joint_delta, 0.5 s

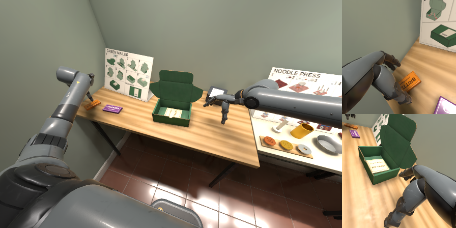R joints 91 68 -95 112 99 -32 22, 575 -62 932, -17 20 -96, 75 66 0, 96, tips 17 -19 119, 30 111 122, 6 113 121, -19 113 118. L joints 15 57 11 71 26 -74 47, 527 719 890, 6 -3 -100, -46 -89 0, 83, tips 17 3 124, 28 -96 125, 6 -96 124, -17 -96 121. Torso joints 598. Head 18 47. Camera 126 24 1353, 65 21 -73, 31 -95 0

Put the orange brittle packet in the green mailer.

R500499500499500500500500t500500500i500503498m500501500r500500501 L515502489472479505522500t500500500i500500500r500500500
